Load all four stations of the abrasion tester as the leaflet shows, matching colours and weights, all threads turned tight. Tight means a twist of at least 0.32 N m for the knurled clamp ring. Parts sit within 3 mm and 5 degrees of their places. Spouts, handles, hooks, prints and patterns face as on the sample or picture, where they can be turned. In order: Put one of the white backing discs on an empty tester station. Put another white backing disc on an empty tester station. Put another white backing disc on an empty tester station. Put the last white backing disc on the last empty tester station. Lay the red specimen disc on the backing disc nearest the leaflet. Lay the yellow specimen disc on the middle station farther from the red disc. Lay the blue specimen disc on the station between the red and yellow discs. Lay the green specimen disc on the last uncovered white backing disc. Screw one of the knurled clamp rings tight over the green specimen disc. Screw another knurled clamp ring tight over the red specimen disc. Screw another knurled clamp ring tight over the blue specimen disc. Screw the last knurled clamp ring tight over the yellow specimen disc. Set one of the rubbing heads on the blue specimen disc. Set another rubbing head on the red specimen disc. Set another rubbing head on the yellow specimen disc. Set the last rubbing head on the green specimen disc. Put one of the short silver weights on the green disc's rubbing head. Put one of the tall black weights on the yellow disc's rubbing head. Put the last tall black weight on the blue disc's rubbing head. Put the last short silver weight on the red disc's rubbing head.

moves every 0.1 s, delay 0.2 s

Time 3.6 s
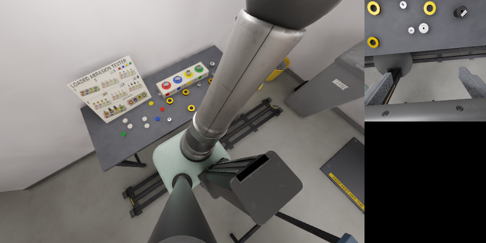C568 R566610373500600500585500552110e530512300

hold
R493501500
R482502500
R469506499
R459511495500500500460
R453515491500500500460
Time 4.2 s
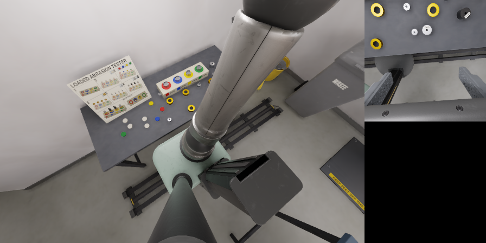C568 R561611373500600500585500552110e528512300

R451517489500500500460
R451519487500500500476
R452519486
R453519485
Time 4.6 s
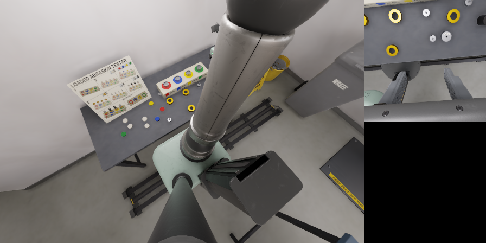C568 R540618369500600500585500552049e522511296

R453519484
R454520483
R454520483
R454521482
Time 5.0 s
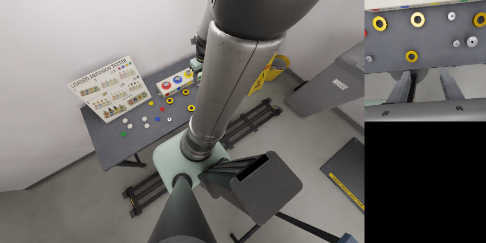C568 R516628362501600500585499552048e517510293

R454521481
R455521481
R456521480
R456521479
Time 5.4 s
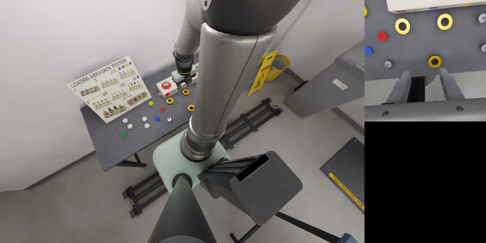C568 R496637354501600500585499552048e514510297

R456521479
R457522478e489507526
R457522477
R458522477500500501500
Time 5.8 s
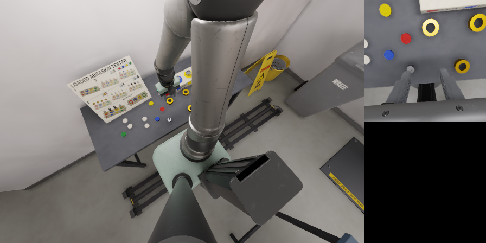C568 R479645346501600500585499553048e511512303

R458522476
R459523475
R459523474
R462522474
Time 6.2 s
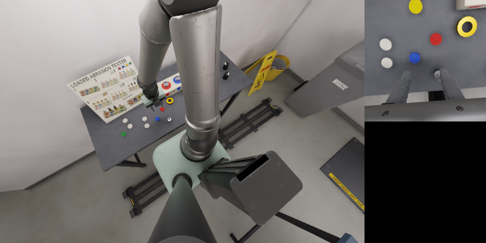C568 R460655335500600500585500553048e501516314

R467521475
R474518479
R482513483
R488509488
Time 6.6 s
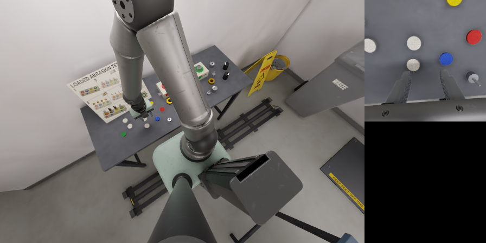C568 R444665324500600500585500553048e482523318

R493507491
R496505494
R498504496
R499503498
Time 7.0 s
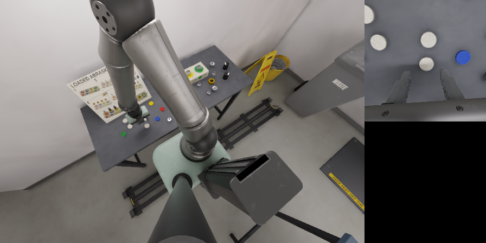C568 R439669319500600500585500553048e473527315

hold
hold
R500501500
R502511501
R503521502
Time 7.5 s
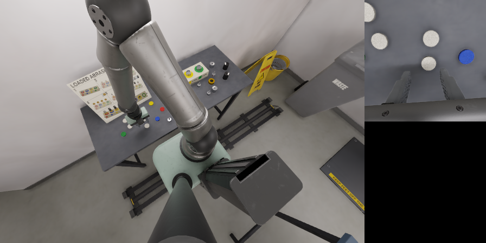C568 R439670318500600500585500553048e471527315

R503524502
R503520501
R502515501
R501511501
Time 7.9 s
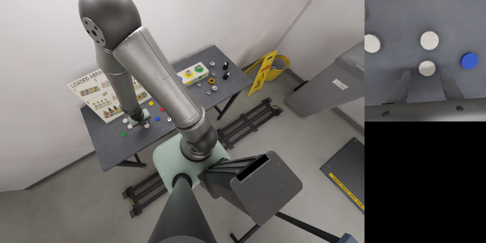C568 R440678319500600500585500553048e465532316

R500508500
R500505500
R500503500
hold
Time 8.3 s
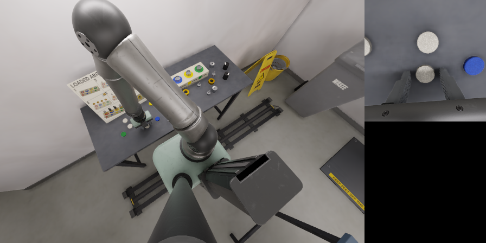C568 R440683319500600500585500553048e459536316

hold
R500500500500500500483
hold
hold
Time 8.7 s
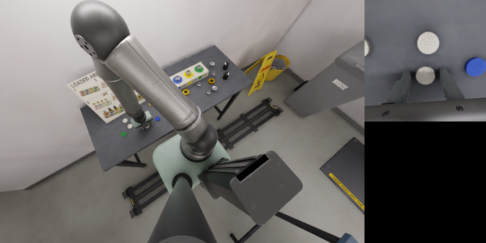C568 R440684319500600500585500553048e458536316

hold
R500498501
R503489504
R508479509
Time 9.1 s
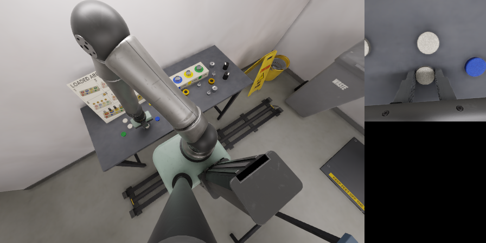C568 R441684319500600500585500553032e459536316

R517475520
R526476531
R531479538e552486525
R533482540e551490523
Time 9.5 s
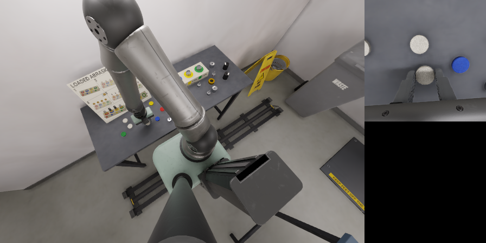C568 R446675325500600500585500553032e475529321

R534485541
R535488541
R535489542
R534490543
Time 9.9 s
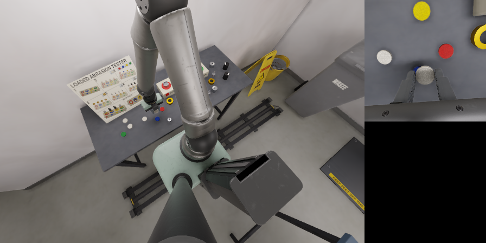C568 R459668341500600500585500553032e491525328

R534491542
R535492542
R535493542
R535494542
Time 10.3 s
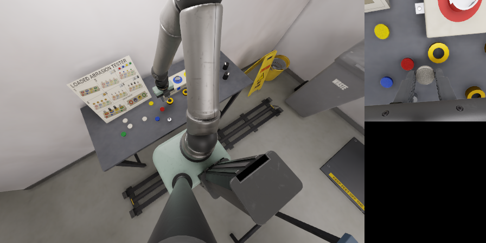C568 R474663359500600500585500553032e508525332

R535494542e530509510
R534495543
R535496543
R534496542
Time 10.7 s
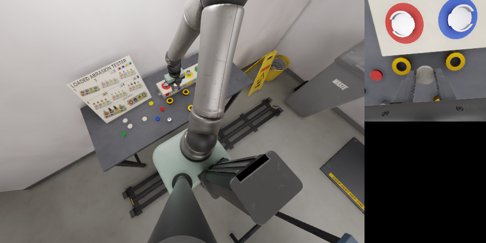C568 R492660380500600500585500553032e525529338

R535496542
R535498542
R535499542
R534500542e521521515
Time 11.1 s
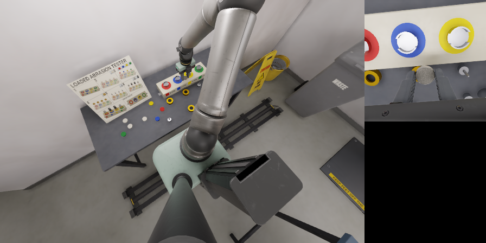C568 R508658399500600500585500553032e535535343

R532501540
R530503536
R523504528
R517504520
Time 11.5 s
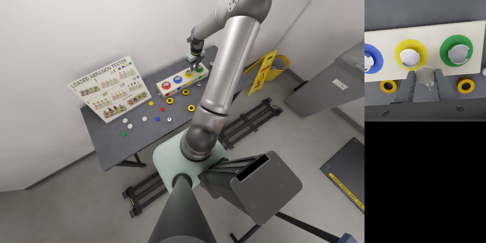C568 R522659417500600500585500553032e543545349

R511504514
R507505509
R504505505
R502504503
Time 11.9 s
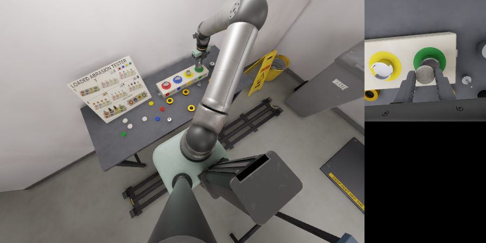C568 R530661425500600500585500553032e545550353

hold
hold
hold
R500504500
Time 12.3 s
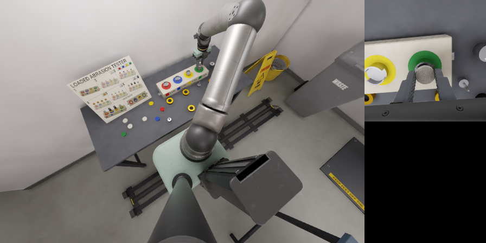C568 R530662426500600500585500553032e545551353

R500507500
R500507501
R499505501
R499504500
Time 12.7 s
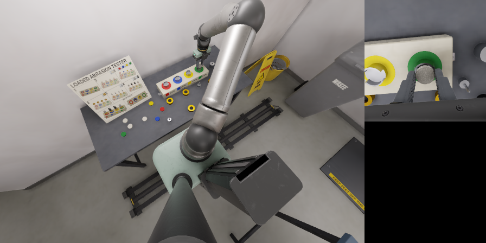C568 R530664426500600500585500553032e545553354

R500503500500499500515
R500503500
hold
hold
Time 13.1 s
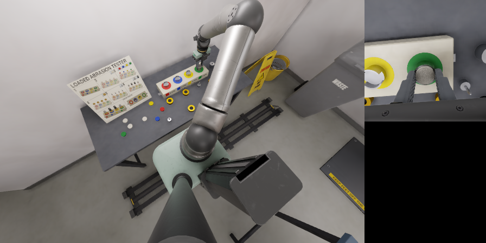C568 R531665427500600500585500553046e545553355

hold
hold
R495493494
R488487487
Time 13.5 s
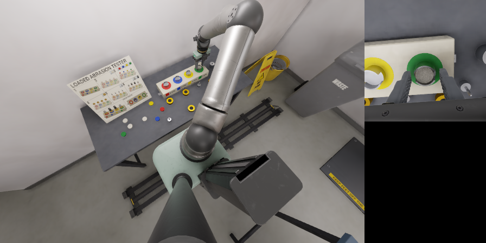C568 R530666426500600500585500553047e545553355

R478486478
R469490470e488477486
R464494464e486478486
R464497463
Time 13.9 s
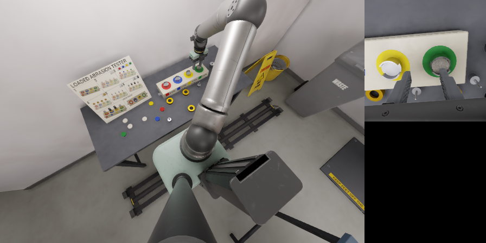C568 R521660417500600500585500553047e541545350

R464499463
R464500463
R464502463
R464502463
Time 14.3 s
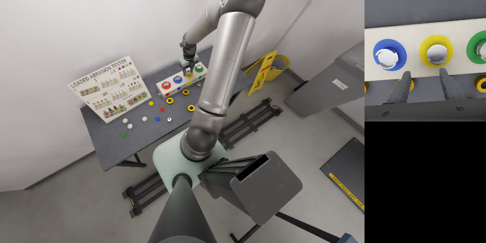C568 R507660403500600500585500553047e535538345

R464503463
R464503463e478491492
R463503463e478493493
R464504463
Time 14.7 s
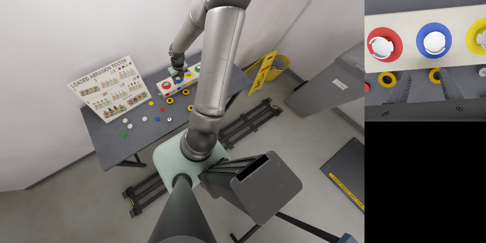C568 R489661384500600500585500553047e521530340

R464505463
R464505463
R464505463
R464506463
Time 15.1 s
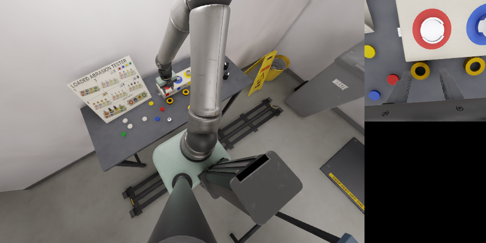C568 R474663370500600500585500553047e512528337

R463506463
R464506463
R464507463e469503492
R465508464
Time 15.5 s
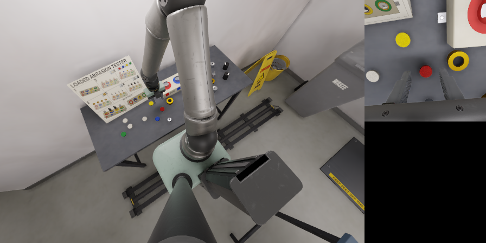C568 R458665354500600500585500553047e498527333

R468508467
R471507471
R478506478
R485505485
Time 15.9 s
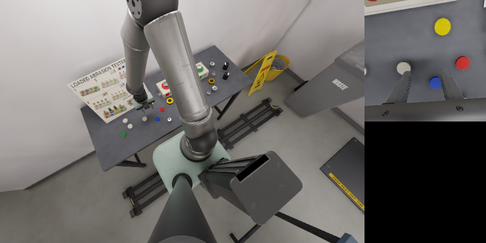C568 R441669337500600500585500553047e481529328

R490504490
R492504493
R495503495
R497503497
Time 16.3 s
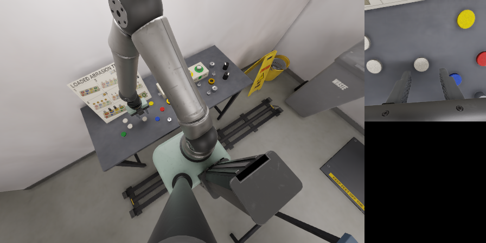C568 R436671332500600500585500553047e475531326

hold
hold
hold
R500510500
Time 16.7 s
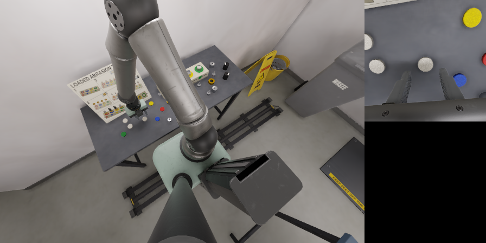C568 R435672331500600500585500553047e474531326

R500520500
R500521500
R500517500
R500514500
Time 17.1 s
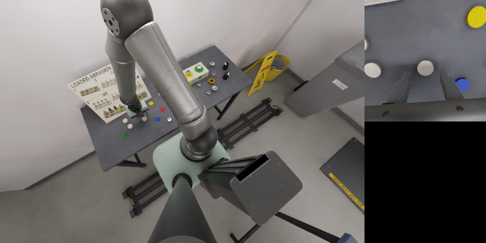C568 R435678331500600500585500553047e470534326

R500510501
R500506500
R500505500
hold
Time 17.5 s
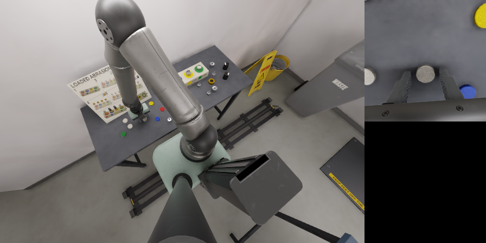C568 R435683331500600500585500553047e464539327

hold
R500500500500501500484
hold
hold
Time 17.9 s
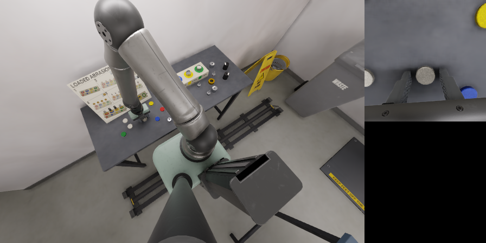C568 R435684331500600500585500553032e464539327

hold
R500498501
R503490504
R508481510
R517476521
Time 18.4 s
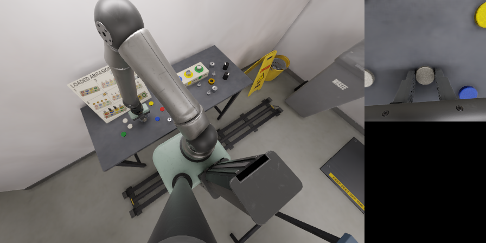C568 R435684331500600500585500553032e464539327

R524475532e546485516
R530477538
R532481540
R531484541
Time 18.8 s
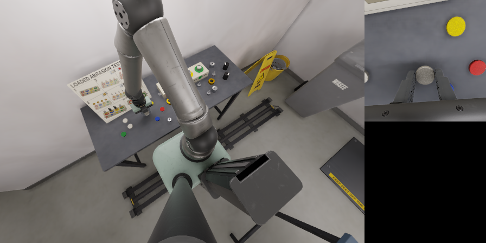C568 R442674340500600500585500553032e479533331

R531486542
R533487542
R533488542
R532489542e533503510
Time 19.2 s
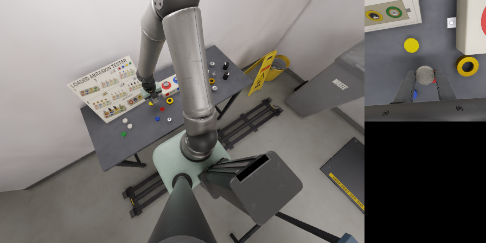C568 R458665360500600500585500553032e501529337

R532491542
R533493543
R533494542
R531496540
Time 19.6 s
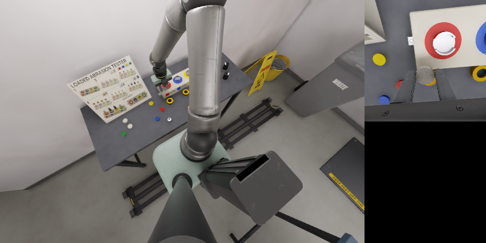C568 R473661379500600500585500553032e515531341

R528498536
R521501528
R515503520
R510504513
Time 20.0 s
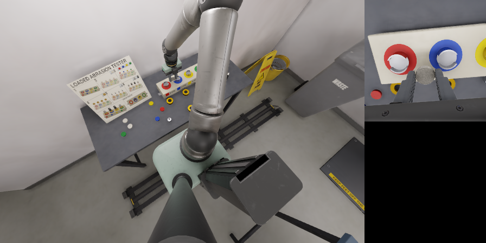C568 R486659396500600499585500553032e523535346

R507505509
R504505505
R502505502
hold
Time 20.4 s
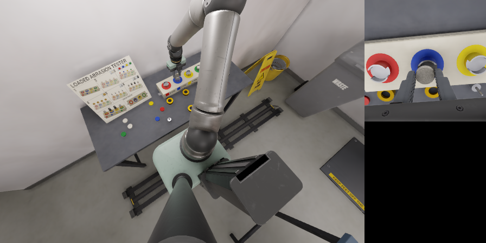C568 R490661401500600500585500553032e524538348

hold
hold
R499504500
R499508500
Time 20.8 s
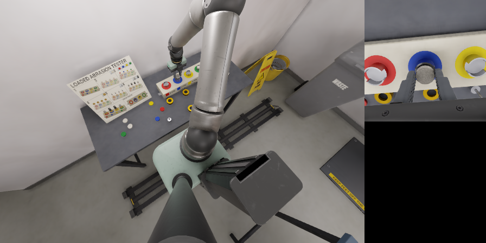C568 R491662402500600500585500553032e524538348

R500507500
R501505500500500500515
hold
hold
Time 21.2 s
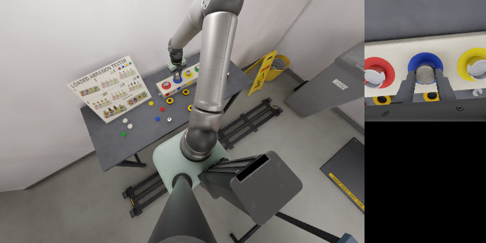C568 R491665402500600500585500553040e524540350

hold
hold
hold
R494492495e502495496
R487486489e498490490
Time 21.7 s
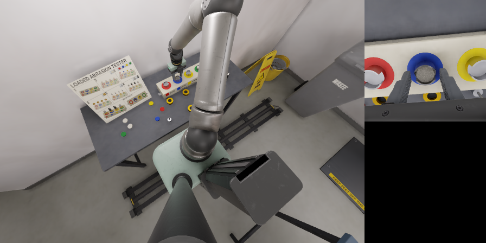C568 R491665402500600500585500553047e524540350

R476487479e488487488
R465491471
R460494467
R460498465
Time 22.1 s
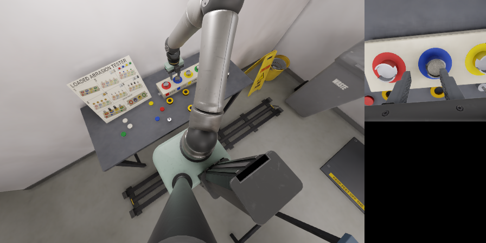C568 R483660395500600500585500553047e519535345

R460500465
R459502465
R459503466
R460504466e475500494
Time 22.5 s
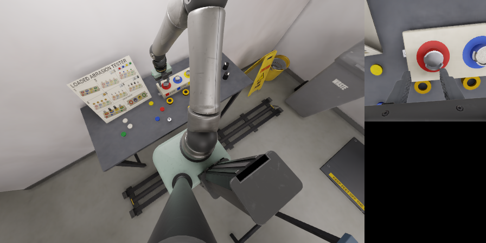C568 R465660380500600500585500553047e507531341

R460504466e475501495
R460505466
R460506466
R460506466
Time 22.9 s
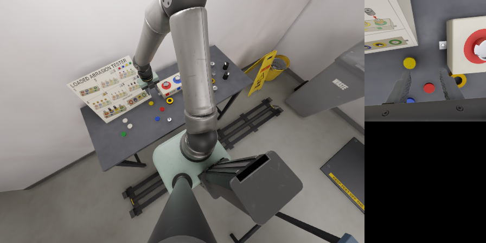C568 R446661365500600500585500553047e494532338

R460506466
R460507465
R460508466
R461509467e470511492
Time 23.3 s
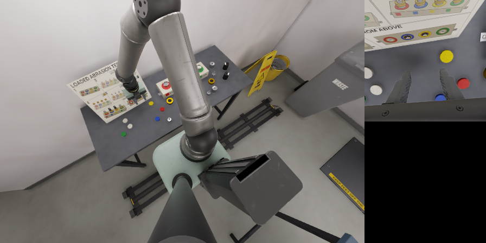C568 R429664349500600500585500553047e479534334

R464509469
R468508472
R475507479
R482506485
